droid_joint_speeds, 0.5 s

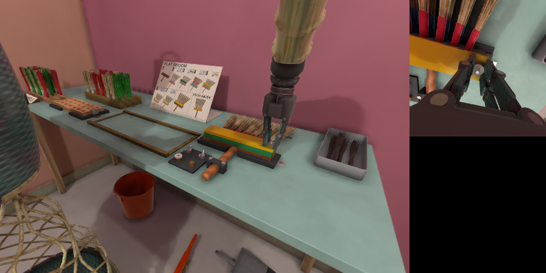R joints 138 48 16 101 -61 -55 13, 718 -472 74, 0 0 -100, 18 -98 0, 20. Torso joints 619. Base. Camera 175 -690 355, 65 62 -45, 70 -72 2

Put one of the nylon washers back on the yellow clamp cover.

[0.00, 0.00, 0.00, 0.00, 0.00, 0.00, 0.00, 0.71, 0.000, 0.000, 0.000, 0.000]
